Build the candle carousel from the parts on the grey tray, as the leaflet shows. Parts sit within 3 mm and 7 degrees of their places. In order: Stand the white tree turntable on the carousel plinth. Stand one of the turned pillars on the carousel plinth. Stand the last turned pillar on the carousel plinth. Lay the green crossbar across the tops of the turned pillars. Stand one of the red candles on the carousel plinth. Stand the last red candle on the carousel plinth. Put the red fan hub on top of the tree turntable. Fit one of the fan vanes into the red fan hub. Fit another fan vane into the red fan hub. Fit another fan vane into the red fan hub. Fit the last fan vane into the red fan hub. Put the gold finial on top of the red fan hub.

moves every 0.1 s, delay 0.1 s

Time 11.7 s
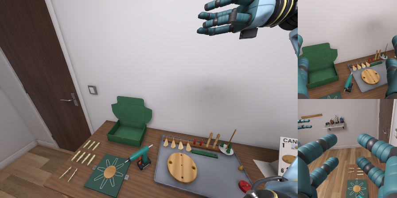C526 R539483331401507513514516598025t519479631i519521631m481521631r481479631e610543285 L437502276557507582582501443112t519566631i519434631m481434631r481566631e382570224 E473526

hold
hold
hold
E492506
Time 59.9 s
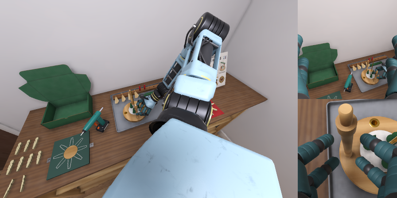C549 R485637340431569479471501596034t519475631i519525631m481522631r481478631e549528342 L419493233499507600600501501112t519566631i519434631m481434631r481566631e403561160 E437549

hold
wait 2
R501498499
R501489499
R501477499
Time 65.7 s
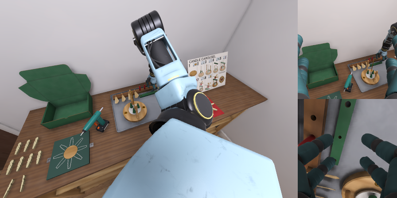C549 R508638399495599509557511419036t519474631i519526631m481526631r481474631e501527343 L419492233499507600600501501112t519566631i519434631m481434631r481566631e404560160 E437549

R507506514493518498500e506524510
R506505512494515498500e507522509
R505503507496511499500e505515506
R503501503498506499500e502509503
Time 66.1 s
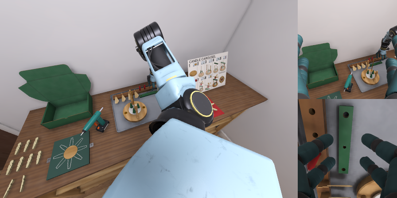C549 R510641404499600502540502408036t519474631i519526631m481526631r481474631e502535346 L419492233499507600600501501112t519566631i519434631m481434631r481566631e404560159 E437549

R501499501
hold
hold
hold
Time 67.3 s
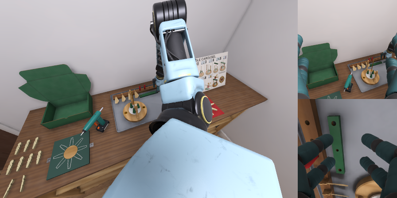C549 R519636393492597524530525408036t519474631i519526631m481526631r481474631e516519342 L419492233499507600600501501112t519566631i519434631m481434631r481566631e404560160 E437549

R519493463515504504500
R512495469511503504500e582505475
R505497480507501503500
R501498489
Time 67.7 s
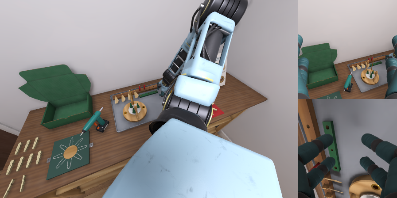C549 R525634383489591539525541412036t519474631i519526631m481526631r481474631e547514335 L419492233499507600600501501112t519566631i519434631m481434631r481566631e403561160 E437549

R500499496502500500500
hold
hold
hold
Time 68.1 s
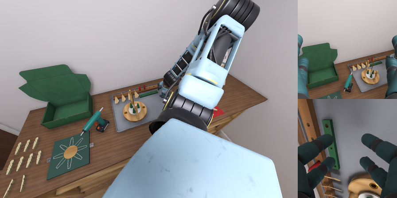C549 R526634382489590542525543413036t519474631i519526631m481526631r481474631e554516332 L419493233499507600600501501112t519566631i519434631m481434631r481566631e403561160 E437549

hold
R498499502501499500500
R491499509503497499500
R479498521507494497500
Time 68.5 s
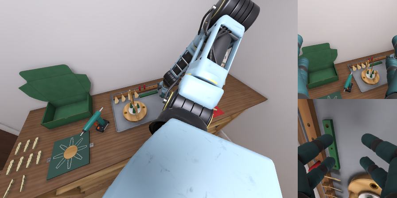C549 R525634382489590542525543413036t519474631i519526631m481526631r481474631e554516333 L419492233499507600600501501112t519566631i519434631m481434631r481566631e403561160 E437549

R466496534511491495500e495518515
R452492545514489493500e494526519
R442488552517489492500e494535522
R436483555517491491500e493542523
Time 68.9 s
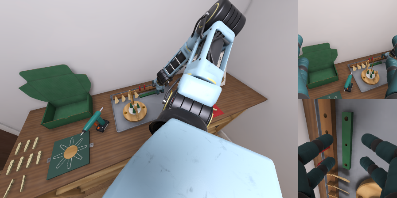C549 R514633393489586551536551422036t519474631i519526631m481526631r481474631e552520337 L419493233499507600600501501112t519566631i519434631m481434631r481566631e403561160 E437549

R437479554515495490500e492549523
R446476549510500490500e493553520
R461477540502505490500
R480482529493509491500
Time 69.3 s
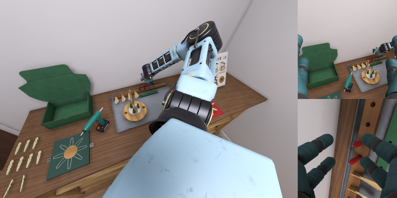C549 R495626410495578562546557432036t519474631i519526631m481526631r481474631e550534344 L419492233499507600600501501112t519566631i519434631m481434631r481566631e403560159 E437549

R500490517483511492500
R518499505474511495500e502558501
R529507493468509498500e504554496
R537512483465506502500e506549493
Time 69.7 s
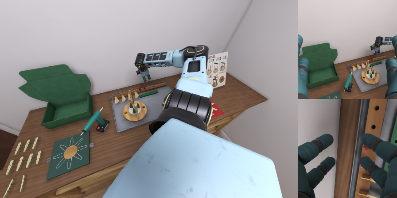C549 R495624416509588546542539418036t519474631i519526631m481526631r481474631e549552346 L419492233499507600600501501112t519566631i519434631m481434631r481566631e404560159 E437549

R538514477466504505500e508542490
R535513475470502508500e508534490
R528510477476501508500e506526491
R520506482483500507500
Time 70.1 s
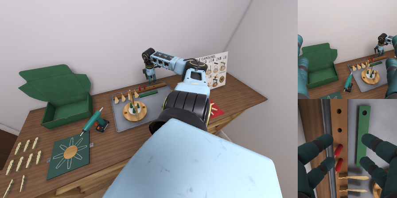C549 R506628409505599512536509407036t519474631i519526631m481526631r481474631e551566344 L419492233499507600600501501112t519566631i519434631m481434631r481566631e403560159 E437549

R512503488490500504500
hold
hold
hold
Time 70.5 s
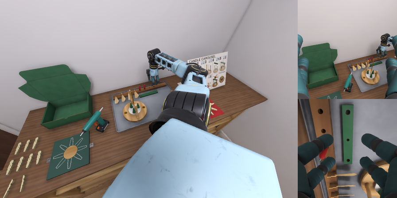C549 R509630405500600500536500407036t519474631i519526631m481526631r481474631e553571342 L419492233499507600600501501112t519566631i519434631m481434631r481566631e403560159 E437549

hold
hold
hold
R500498498
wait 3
R502508497
R503520496
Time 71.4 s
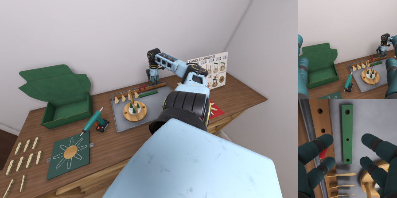C549 R509630405500600500536500407036t519474631i519526631m481526631r481474631e553571342 L419492233499507600600501501112t519566631i519434631m481434631r481566631e403560159 E437549

R503535496
R502546497
R501553498
R500555498
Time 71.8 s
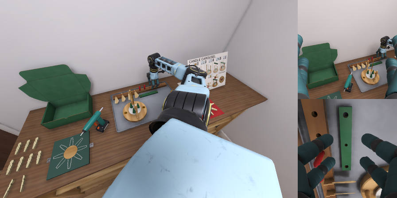C549 R510639404500600500536500407036t519474631i519526631m481526631r481474631e552574341 L419492233499507600600501501112t519566631i519434631m481434631r481566631e403560159 E437549

R500549498
R500539498
R500525499
hold
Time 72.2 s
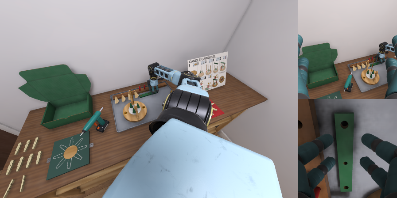C549 R510655404500600499536499407036t519474631i519526631m481526631r481474631e548580340 L419492233499507600600501501112t519566631i519434631m481434631r481566631e403560159 E437549

hold
hold
hold
hold
Rt500511500i500489500m500489500r500511500
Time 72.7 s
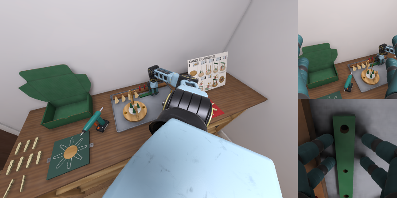C549 R510658404500600500536500407036t519474631i519526631m481526631r481474631e546582340 L419492233499507600600501501112t519566631i519434631m481434631r481566631e403560159 E437549

hold
Rt500505500i500495500m500495500r500505500
Rt500502499i500494498m500495498r500505498
Rt500506497i500488495m500489495r500511495
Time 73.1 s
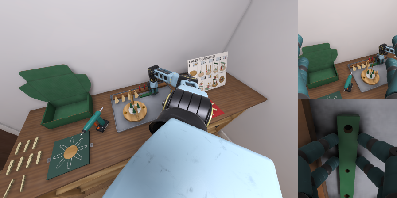C549 R510658404500600500536500407023t519481631i519521631m481520631r481480631e546582340 L419492233499507600600501501112t519566631i519434631m481434631r481566631e403560159 E437549

Rt500509496i500484494m500485494r500515494
Ri500486495
Rm500487496
hold
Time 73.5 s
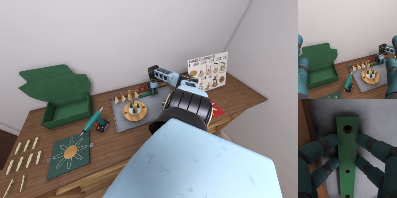C549 R510658404500600500536500407021t519482630i519519630m481518630r481481630e546582340 L419492233499507600600501501112t519566631i519434631m481434631r481566631e403560159 E437549

Ri500486495
Rm500487495
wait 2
R501488498
R501475499e508491501
R501457499e513482503
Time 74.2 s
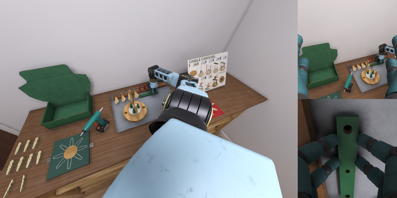C549 R510658404500600500536500407021t519482630i519519630m481518630r481481630e547582340 L419492233499507600600501501112t519566631i519434631m481434631r481566631e403560159 E437549

R501443499e516476504
R500433498e516473504
R500429498
R499426498
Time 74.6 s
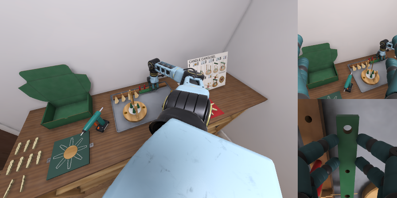C549 R510643404500600500536500407021t519482630i519519630m481518630r481481630e552575341 L419492233499507600600501501112t519566631i519434631m481434631r481566631e403560159 E437549

R499425497
R496426496499497499500
R492427493499494499500
R483434488500488500500
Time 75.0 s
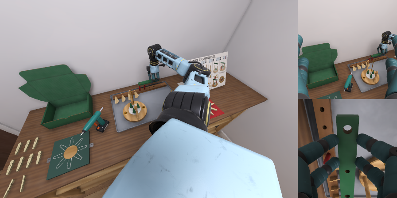C549 R509620404500600500536501407021t519482630i519519630m481518630r481481630e554569342 L419493233499507600600501501112t519566631i519434631m481434631r481566631e403561159 E437549

R474444484500483500500
R468458481500479500500
R465472479499476500500
R464484478499476500500
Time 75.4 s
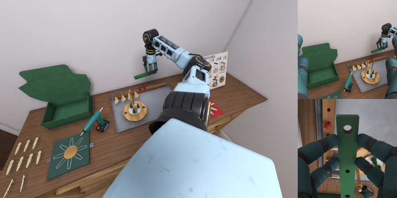C549 R502602401500600501550501414021t519482630i519519630m481518630r481481630e553562344 L419493233499507600600501501112t519566631i519434631m481434631r481566631e403561159 E437549

R464491478499475500500
R466495477500475500500
R468498475499475501500
R472499472499475501500
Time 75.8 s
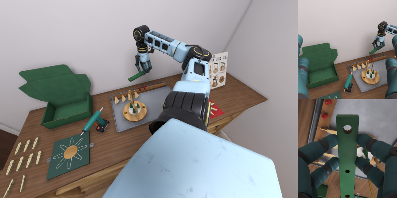C549 R491598394501600500571500430021t519482630i519519630m481518630r481481630e550553346 L419493233499507600600501501112t519566631i519434631m481434631r481566631e404560159 E437549

R474500470499475501500
R477500468500475501500
R479500467500475501500
R482499466500476501500
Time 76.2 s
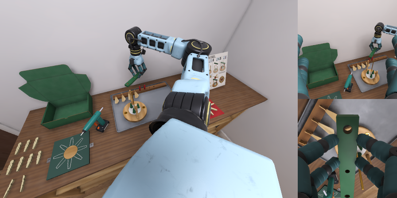C549 R482598386501600500588499452021t519482630i519519630m481518630r481481630e548548347 L419493233499507600600501501112t519566631i519434631m481434631r481566631e404560159 E437549

R483499465499476500500
R485499463499476500500
R486499462499475500500
R488499461499475501500
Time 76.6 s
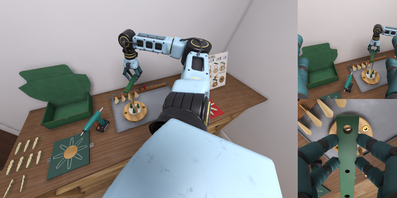C549 R476598375501600501597499477021t519482630i519519630m481518630r481481630e547546347 L419493233499507600600501501112t519566631i519434631m481434631r481566631e404560159 E437549

R489499461499475501500
R490500460499475501500
R491500460499476500500
R492500460499476500500
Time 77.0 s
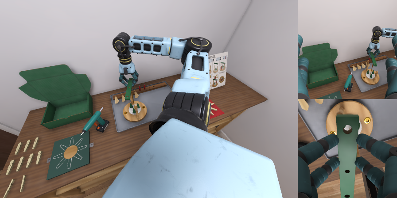C549 R472598363500600500600500504021t519482630i519519630m481518630r481481630e547545347 L419493233499507600600501501112t519566631i519434631m481434631r481566631e404560159 E437549

R494500462500478500500
R495499466499481500500e496496501
R497499472499484500500e495497501
R498499482e496498501
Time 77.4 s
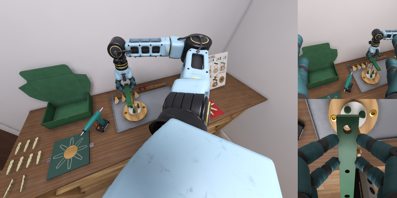C549 R470598352501600501596499528021t519482630i519519630m481518630r481481630e546543347 L419493233499507600600501501112t519566631i519434631m481434631r481566631e404560159 E437549

Re499496500
hold
hold
hold
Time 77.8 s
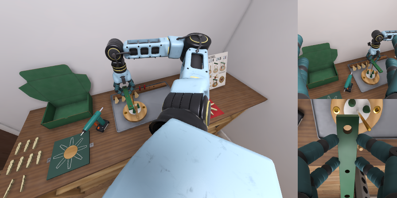C549 R469598347501600500593499536021t519482630i519519630m481518630r481481630e545542347 L419493233499507600600501501112t519566631i519434631m481434631r481566631e404560159 E437549

hold
R501499499
hold
R502500503
R503501510t500507498i500485494
R504502518501499500500
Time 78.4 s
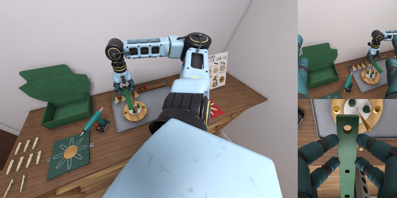C549 R469598348501600500593499536021t519482630i519519630m481518630r481481630e545542347 L419492233499507600600501501112t519566631i519434631m481434631r481566631e404560159 E437549

R505502525
R505503529
R505503531501499501500
R505503529
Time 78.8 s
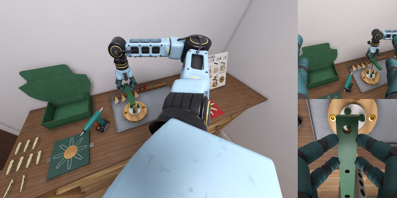C549 R470599356501600500593499537021t519482630i519519630m481518630r481481630e546544347 L419492233499507600600501501112t519566631i519434631m481434631r481566631e404560159 E437549

R505503525
R504502518
R503501510
R502499504
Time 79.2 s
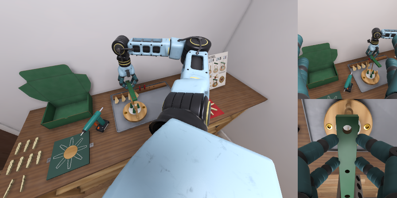C549 R471600363500600500593500538021t519482630i519519630m481518630r481481630e546545347 L419492233499507600600501501112t519566631i519434631m481434631r481566631e404560159 E437549

hold
hold
R501499499
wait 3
R501500499
hold
hold
R501501499
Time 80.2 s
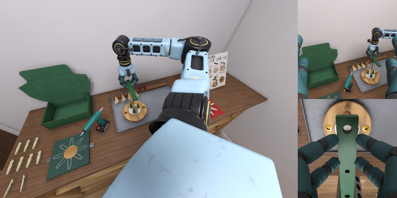C549 R471600364500600501593500538021t519482630i519519630m481518630r481481630e546545347 L419492233499507600600501501112t519566631i519434631m481434631r481566631e404560159 E437549

R501503499
R501505499
R501505499
R501506499
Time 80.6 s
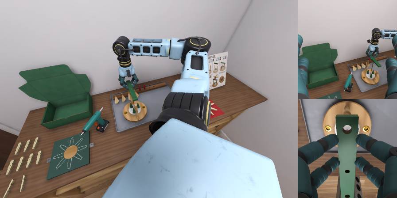C549 R471601364500600501593500538021t519482630i519519630m481518630r481481630e546545347 L419492233499507600600501501112t519566631i519434631m481434631r481566631e404560159 E437549

R501506499
R501507498
R501507498
R501507498
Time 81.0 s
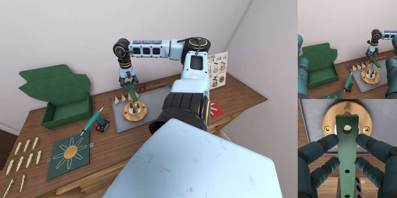C549 R471603364500600501593500538021t519482630i519519630m481518630r481481630e546545347 L419492233499507600600501501112t519566631i519434631m481434631r481566631e404560159 E437549

R501507499
R501507499
R501507499
R501507499
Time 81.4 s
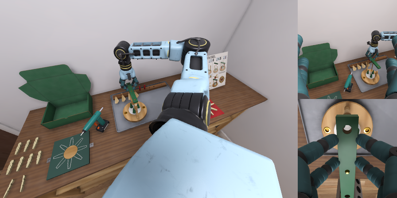C549 R471606364500600501593500538021t519482630i519519630m481518630r481481630e546546347 L419492233499507600600501501112t519566631i519434631m481434631r481566631e404560159 E437549

R501507499
R501507499
R501507499
R501507499
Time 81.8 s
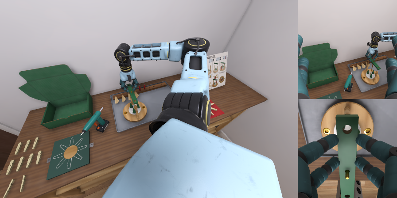C549 R471608364500600501593500538021t519482630i519519630m481518630r481481630e546546347 L419492233499507600600501501112t519566631i519434631m481434631r481566631e404560159 E437549

R501507499
R501507499
R501507499
R501507499
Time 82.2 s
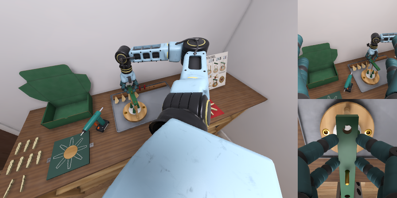C549 R471611364500600501593500538021t519482630i519519630m481518630r481481630e546546348 L419492233499507600600501501112t519566631i519434631m481434631r481566631e404560159 E437549

R501507499
R501507498
R501507498
R501507499
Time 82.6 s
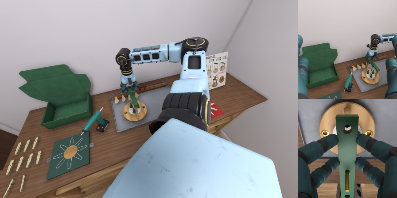C549 R471613364500600501593500538021t519482630i519519630m481518630r481481630e546546348 L419492233499507600600501501112t519566631i519434631m481434631r481566631e404560159 E437549

R501506499
R501505499
R501504499
R501504499
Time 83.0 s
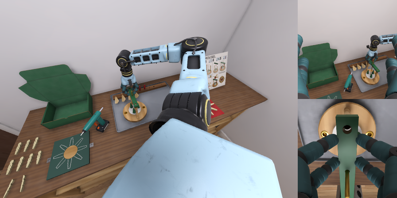C549 R471616364500600501593500538021t519482630i519519630m481518630r481481630e545545348 L419492233499507600600501501112t519566631i519434631m481434631r481566631e404560159 E437549

R501505499
R501506499
R501506499
R501506499
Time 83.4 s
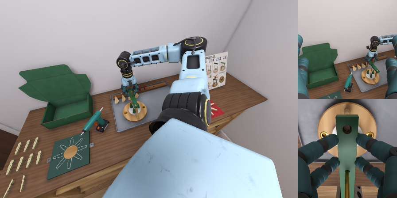C549 R471617364500600501593500538021t519482630i519518630m481518630r481481630e545545348 L419492233499507600600501501112t519566631i519434631m481434631r481566631e404560159 E437549

R501505499
hold
hold
hold
